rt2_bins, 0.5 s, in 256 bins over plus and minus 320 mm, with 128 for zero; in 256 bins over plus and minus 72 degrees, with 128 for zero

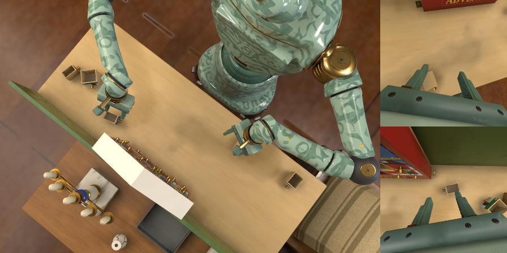R 599 -229 159, 39 2 -92, 23 -97 8, 52. L 433 160 123, 37 -24 -90, -45 -89 5, 68. Base. Camera 569 84 1335, -8 -6 -100, -62 79 0

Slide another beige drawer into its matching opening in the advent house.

0 133 127 114 134 117 37 135 124 142 122 116 115 65 97 128 128 128
